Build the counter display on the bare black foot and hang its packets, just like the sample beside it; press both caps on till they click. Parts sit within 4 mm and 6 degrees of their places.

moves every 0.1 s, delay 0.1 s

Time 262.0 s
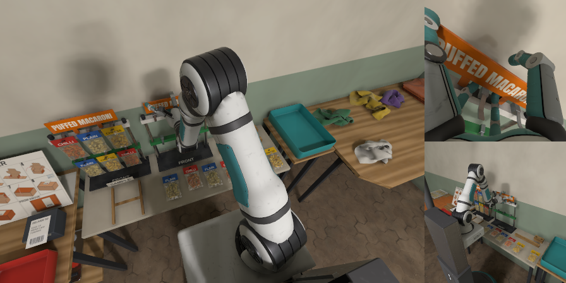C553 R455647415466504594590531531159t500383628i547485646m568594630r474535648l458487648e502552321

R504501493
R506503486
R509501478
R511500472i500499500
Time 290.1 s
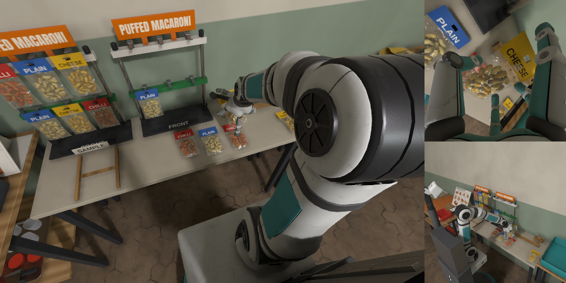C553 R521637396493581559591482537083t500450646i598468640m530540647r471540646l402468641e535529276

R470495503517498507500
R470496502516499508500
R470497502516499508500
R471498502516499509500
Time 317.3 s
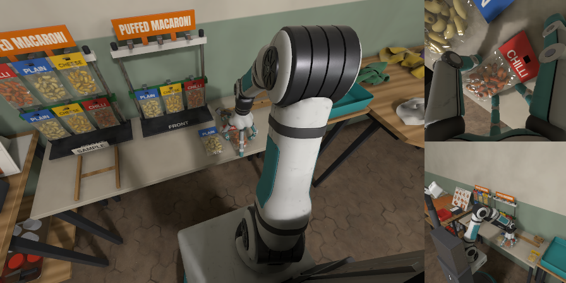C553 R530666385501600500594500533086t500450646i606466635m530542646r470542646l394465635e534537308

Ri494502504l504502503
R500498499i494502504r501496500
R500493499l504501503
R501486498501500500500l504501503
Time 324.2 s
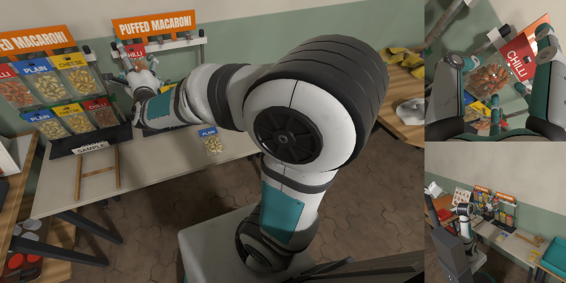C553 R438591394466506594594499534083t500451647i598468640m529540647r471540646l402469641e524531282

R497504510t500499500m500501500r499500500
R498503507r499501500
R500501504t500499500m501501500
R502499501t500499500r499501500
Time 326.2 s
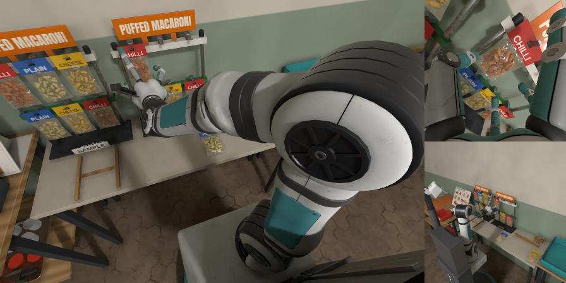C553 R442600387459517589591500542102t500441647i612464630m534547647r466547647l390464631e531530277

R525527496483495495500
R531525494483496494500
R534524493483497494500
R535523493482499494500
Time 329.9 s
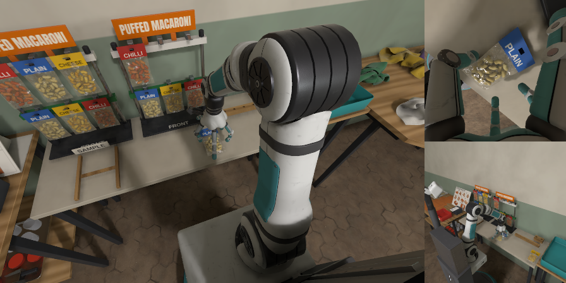C553 R502659376500600500594500533102t500441647i612464630m534547647r466547647l389464631e527534300

R501515500
R501511499
R501506499
hold
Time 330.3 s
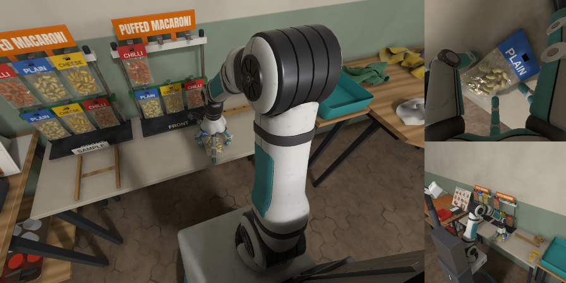C553 R502666377500600500594500533102t500441647i612464630m534547647r466547647l389464631e525536304

hold
hold
Rt500503500m498497500r502497500l498499498
Rt500507500m496495500r504494500
Rt500510500m494492500r506492500
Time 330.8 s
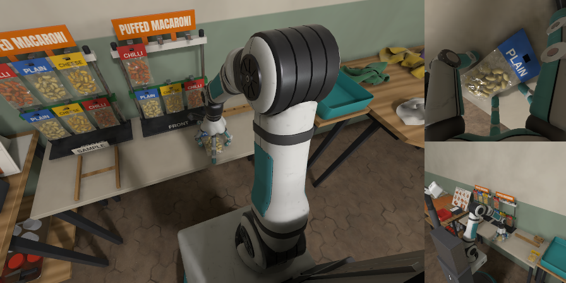C553 R502666377500600500594500533096t500444647i612464630m533546647r467545647l389464631e525536304

Rt500507500m496495500r501499500
Rt500504499i499500501m498497499r502497499l500500499
Ri495501504r502497499l503501503
Rt500505499i494502505m498496499r504494499l504502504
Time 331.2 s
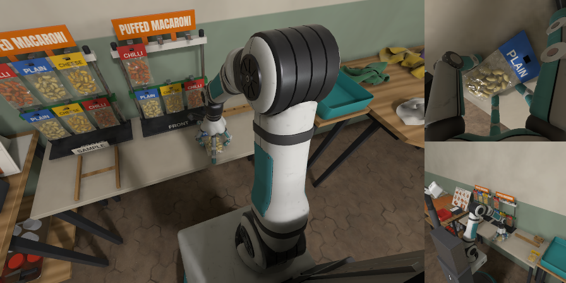C553 R502666377500600500594500533088t500448647i611464631m530542647r470542646l390464632e525536304

Ri494502505r503495500l504501503
Ri494502505l503501503
Ri494502504
Ri494502504l504501503
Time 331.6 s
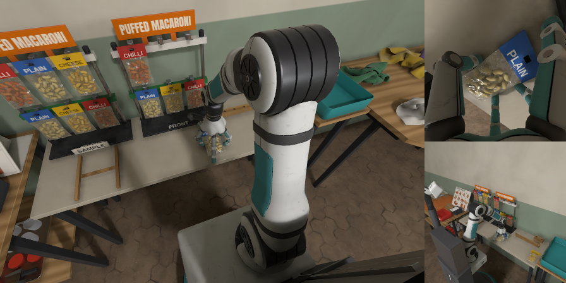C553 R502666377500600500594500533085t500449647i603466637m529541646r471541646l394466636e525536304

R501496499i494502504l503501502
R501490499
R501481499501500501500t500505499m498497499r502496499l502501501
R501473498503500501500l503501502
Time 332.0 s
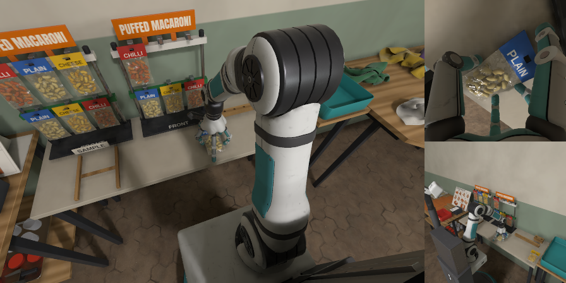C553 R502662377500600501594500533084t500450646i598468640m529540646r471540646l398467638e526535301

R499469499508499503500
R496470502513499505500m499497500l504501502
R494473504515500506500
R493475506516500507500
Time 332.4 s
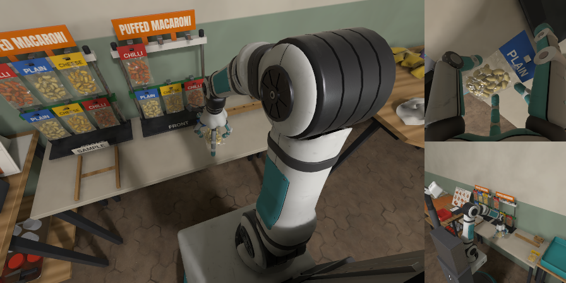C553 R500651378495599515594500534083t500450646i598468641m529540646r471540646l402468640e530531291

R493477507517499507500
R492477507517499507500
R492477507516500507500m499498500r501496500
R492476507516500506500
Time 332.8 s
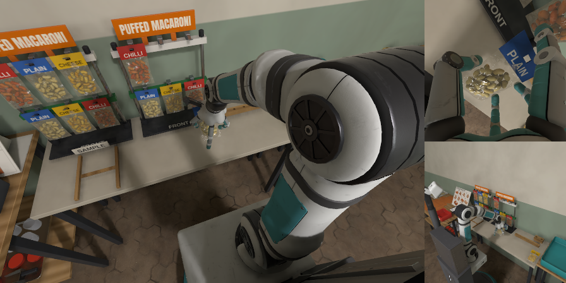C553 R496641382484591538594502535083t500450646i598468641m529540646r471540646l403468641e534529278

R492476507517499506500
R491476508517499507500
R491475509517499507500
R490474509517500506500
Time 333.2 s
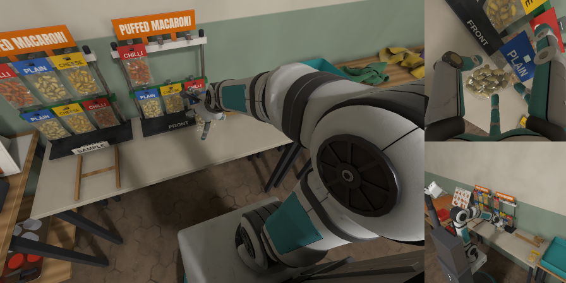C553 R491628386474574562593502536083t500450646i598468641m529540646r471539647l403468641e538530266

R491475508517500506500
R490476508516499506500
R490476508515500506500
R490474509516500505500
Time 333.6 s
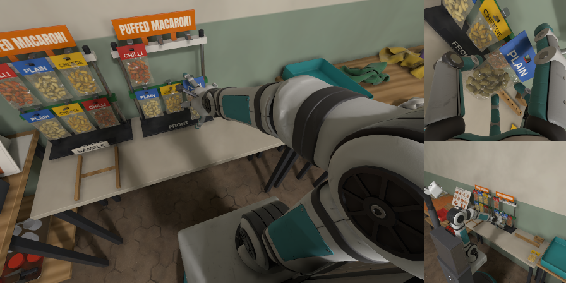C553 R487618390469557576593502537083t500450646i598468641m529540646r471539647l403468641e540530262

R490473510517501505500
R489471511517501506500
R488471511517501506500
R488471511517501506500
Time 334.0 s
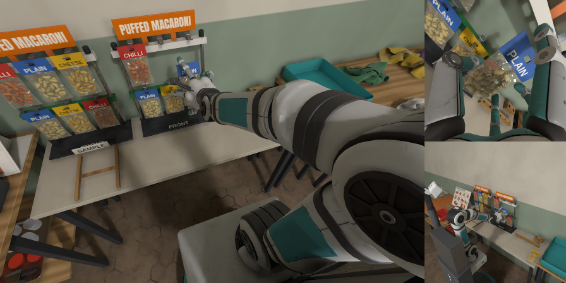C553 R482606395466534588593500536083t500450646i598468641m529540646r471539647l403468640e541530262

R489472511516501505500
R491475509514501505500
R493480507511501504500
R495486505507501502500
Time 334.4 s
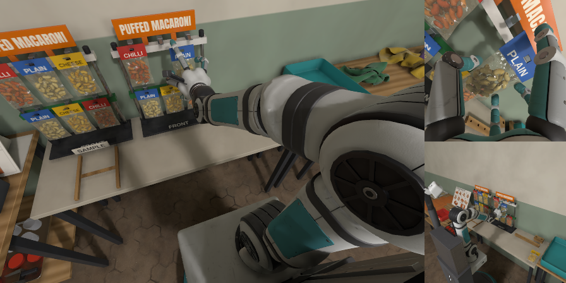C553 R477594399466511593594500534083t500450646i598468641m529540646r471539647l403468640e539530266

R496490503504500501500
R499495502502500501500
hold
hold
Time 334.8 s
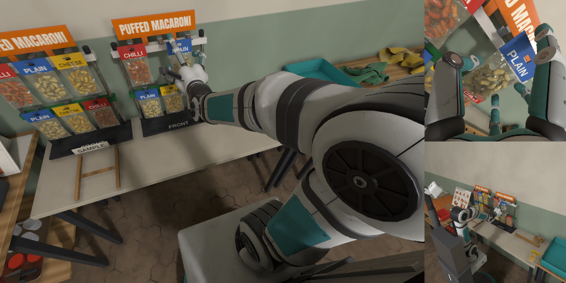C553 R475590401466506594594500534083t500450646i598468641m529540646r471539647l403468640e538529268

hold
hold
hold
R501500500
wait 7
R499499500
R488499498
R477500496
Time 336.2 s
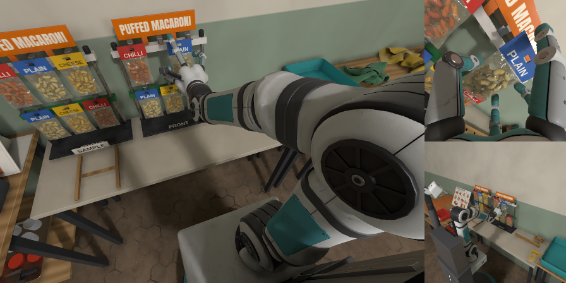C553 R475590401466506594594500534083t500450646i598468641m529540646r471539647l403468640e538529269

R472500496
R474499498
R482499503
R491501508
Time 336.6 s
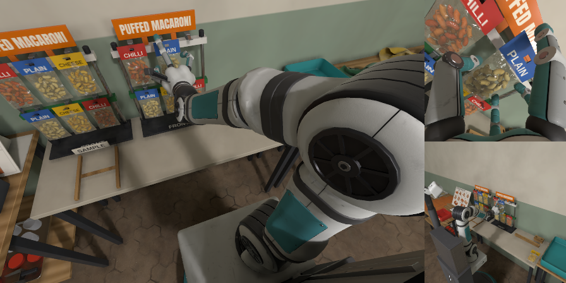C553 R463591399467506594594500534083t500450646i598468641m529540646r471539647l403468640e535529274

R497502509
R499502506
R500500503
hold
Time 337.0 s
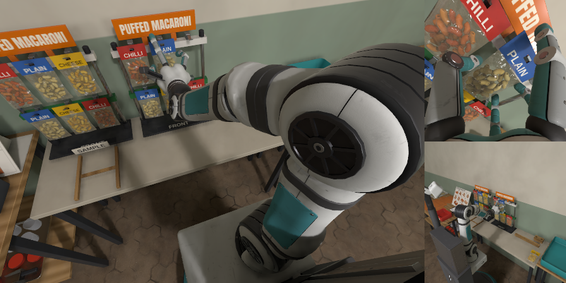C553 R461592402466506594594500534083t500450646i598468641m529540646r471539647l403468640e532529277

hold
hold
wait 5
R500501504t500502500m500499500r501498500
R498503509t500501500m500499500r500499500
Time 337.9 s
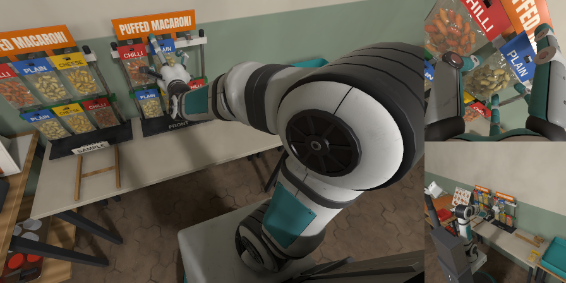C553 R461592403466506594594500534083t500450646i598468641m529540646r471539647l403468640e532530278

R497504510t500499500m500501500r500501500
R498503508m501501500r499501500
R500501504t500499500r499501500
R502499501t500499500m501501500r499501500
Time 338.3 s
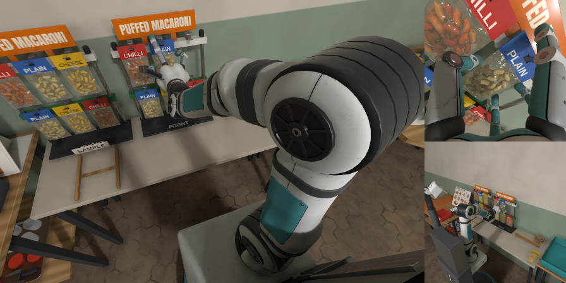C553 R459594407466506594594500534085t500449646i598468641m529540646r470541647l403468640e529530281

R503499499t500495500m503504500r497503500
R504499499t500491500i507498495m505507500r495507500l493498495
R504499498t500493500i511497492l490497493
R504499498t500497500i511496492l490497493
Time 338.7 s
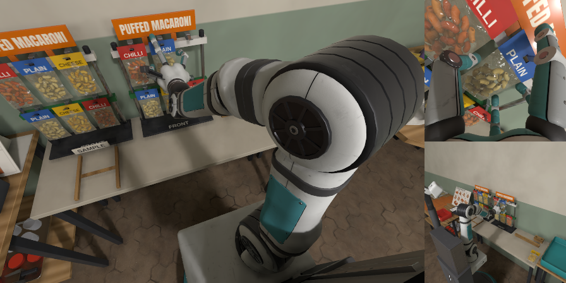C553 R460593407466506594594500534093t500444646i598468640m531544646r468543647l402468640e530530281

Ri508497494l493498495
R502499499i506498495l494498496
Rl495498496
hold
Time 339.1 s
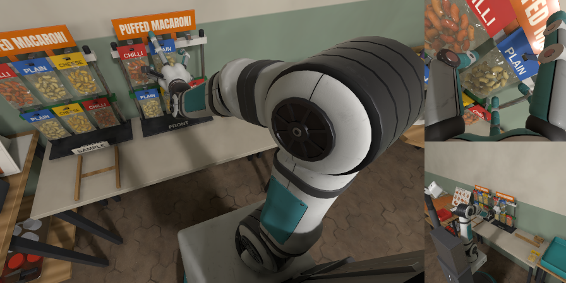C553 R461593406466506594594500534102t500441646i611464631m534547646r465548647l390464631e530530281

hold
Rl499500499
hold
hold
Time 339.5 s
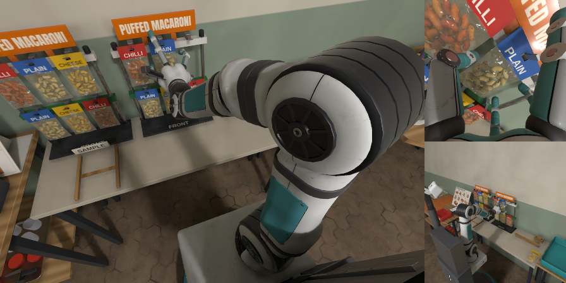C553 R461593406466506594594500534102t500441646i612464630m534547646r465548647l388463630e530530281

hold
hold
hold
hold
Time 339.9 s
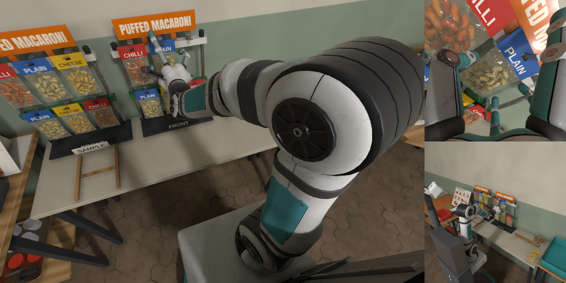C553 R461593406466506594594500534102t500441646i612464630m534547646r465548647l387463629e530530281

hold
R506498488
R510498477
R510507474497498497500
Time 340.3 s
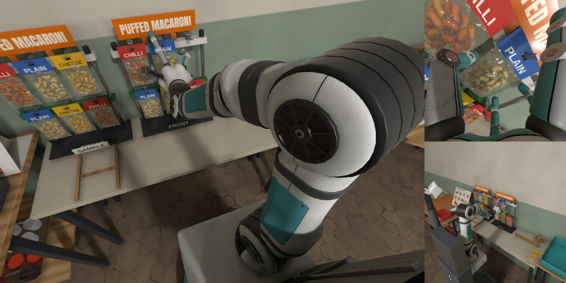C553 R462593403466506594594500534102t500441646i612464630m534547646r465548647l387463629e533529276

R510521479493496493500
R516529489490497490500
R524532498487499488500
R535529502487500488500
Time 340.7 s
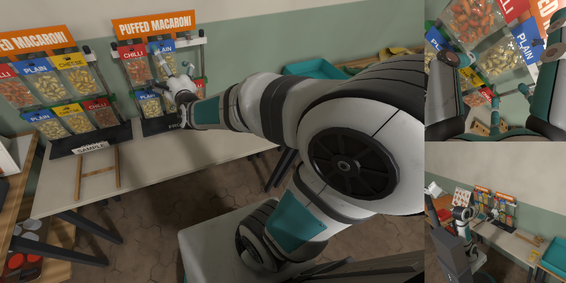C553 R466601396464517592593494537102t500441646i612464629m534547646r465548647l387463629e536529272

R545523503488502489500
R551518503488504490500
R552515503488504491500
R552514504488505491500
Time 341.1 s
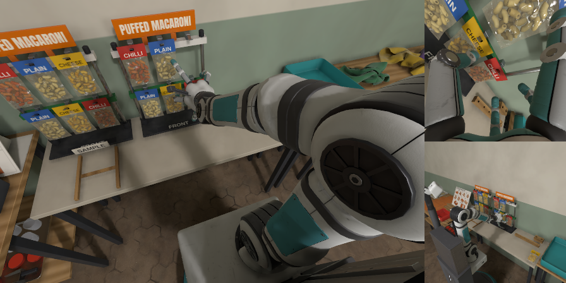C553 R484613397471539587592485537102t500441646i612464629m534547646r465548647l387463629e538530267

R552514504488505491500
R552514504487504492500
R553515505487505493500
R555515505486505493500
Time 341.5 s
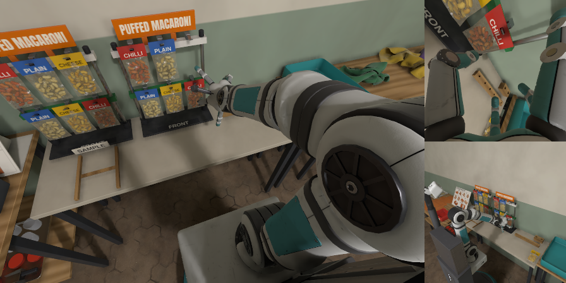C553 R506620398482558580591480535102t500441646i612464629m534547646r465548647l387463629e538530264

R555516505485505493500
R555515505485505494500
R555515505485505495500
R554514505485504496500
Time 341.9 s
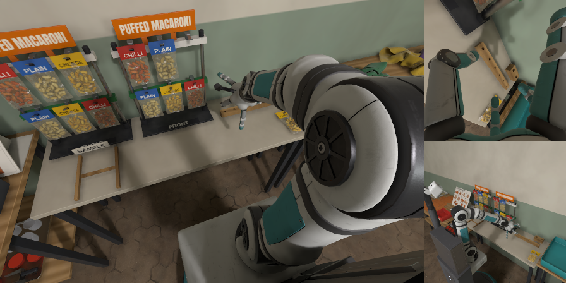C553 R532628400495577564592478534102t500441646i612464629m534547646r465548647l387463629e536529273

R553515504484503496500
R552515504484503497500
R552514505484503498500
R552514505484503499500
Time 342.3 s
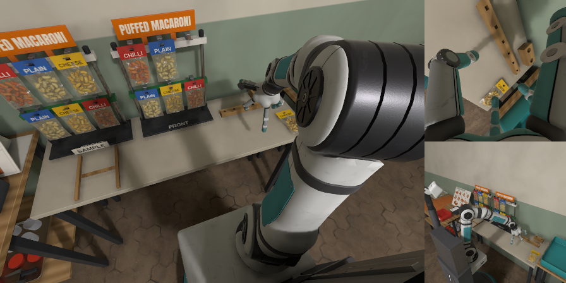C553 R552634402500588547592481535102t500441646i612464629m534547646r465548647l387463629e537530284

R552515505484502499500
R552515504485501499500
R552515504485501500500
R551514504486501500500
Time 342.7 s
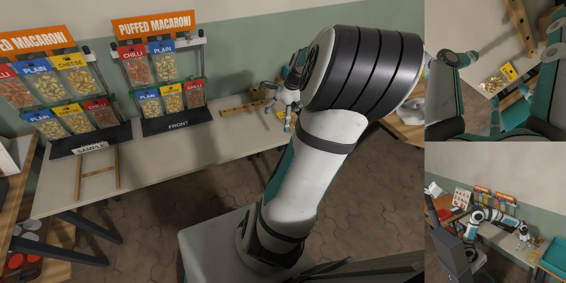C553 R578642404502598521593490536102t500441646i612464629m534548646r465548647l387463629e548537306

R548515504487501501500
R537518505489500501500
R524520505492500501500
R510518505496500500500
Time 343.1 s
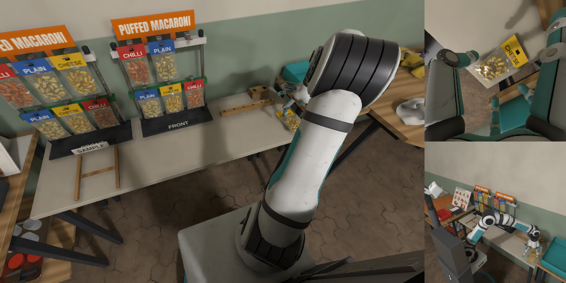C553 R596650405500600503593499537102t500441646i612464629m534548646r465548647l387463629e557547320

R501513504
R498506501
hold
R500499499500499500500
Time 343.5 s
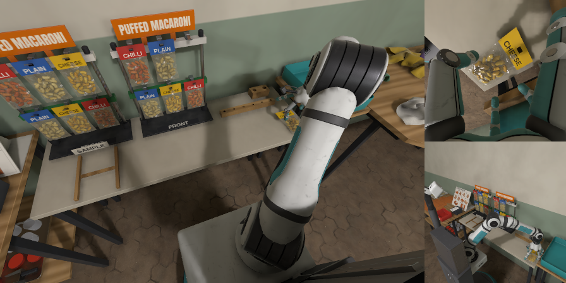C553 R598655407500600500593500537102t500441646i612464629m534548646r465548647l387463629e559549323

hold
R500499499500500500500
hold
hold
hold
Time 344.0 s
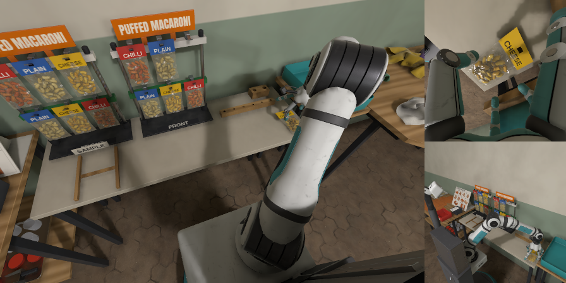C553 R598655407500600500593500537102t500441646i612464629m534548646r465548647l387463629e559549323

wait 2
R498509500
R497518501
R498521501
R500519500
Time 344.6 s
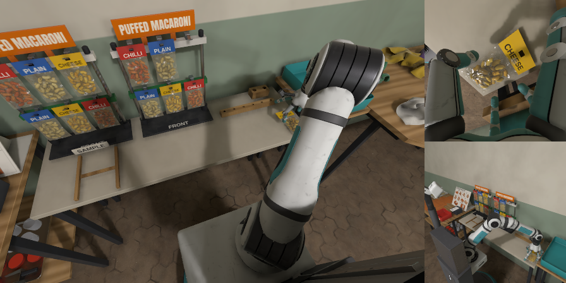C553 R597661407501600500593500537101t500441646i612464629m534548646r465546647l387463629e559551325

R500515499
R501512499
R501506499r501503500
Rr501504500
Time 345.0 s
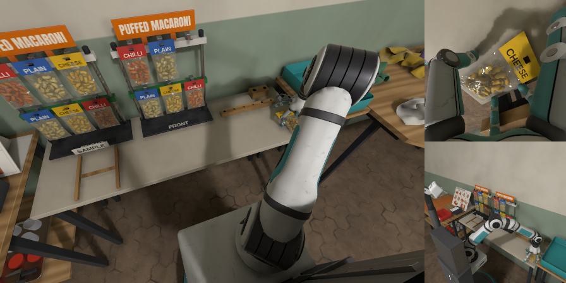C553 R597666407501600500593499537101t500441646i612464629m534548646r465546647l387463629e560552327

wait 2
R502499500t500504500m498497500r503498500
Rt500507500m496494500r505495500
Rt500510500m494491500r507492500
Rt500503500m499498500r502499500
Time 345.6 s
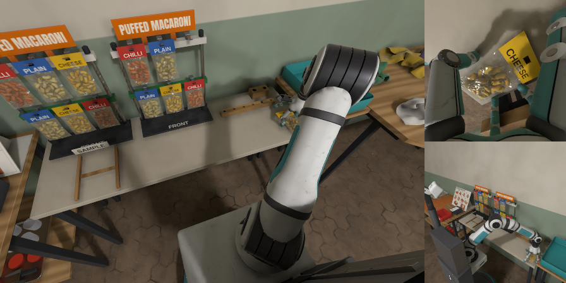C553 R597666408501600500593499536093t500446647i612464629m532544646r467543647l387463629e560552327

Rt500504500i498501502m498497500r502498500l502501502
Rt500504499i494502505r502499499l506502505
Rt500506499m497496499r503497499
Ri494502505l506502505
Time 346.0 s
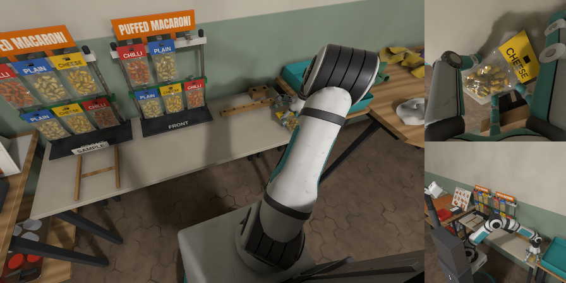C553 R597666408501600500593499537088t500448646i609465632m530542647r469541647l390465632e560553327

Ri494502505l506502505
Ri494502505l506502505
Ri494502504m499497500l506502504
R501496499
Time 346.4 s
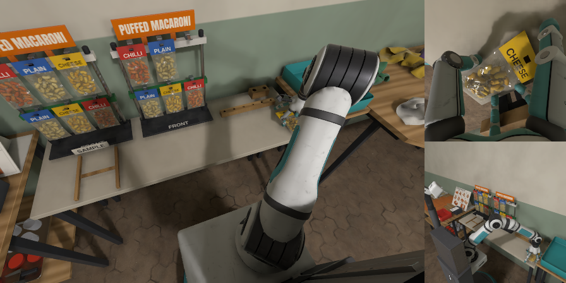C553 R597666408501600500593499537086t500449646i602467638m529541646r470540647l398467638e560553327

R501490499
R500480498501500500500t500505500i498500501m498496500r502497500l502501502
R496470497503500499500
R486465496507500497500
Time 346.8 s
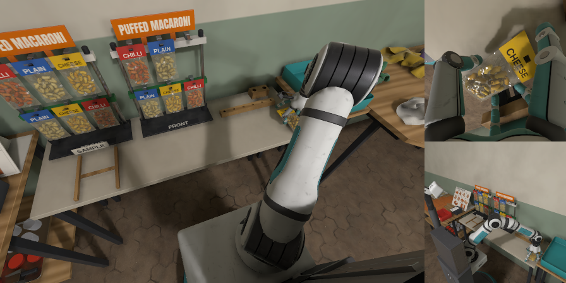C553 R597661407501600501593498537085t500450646i599468640m529541646r471541647l401468640e559551325

R471466497511501494500r502496499l501500500
R461468498515502493500l499499499
R458471499517501494500
R459473499518500495500r501497500l501500500
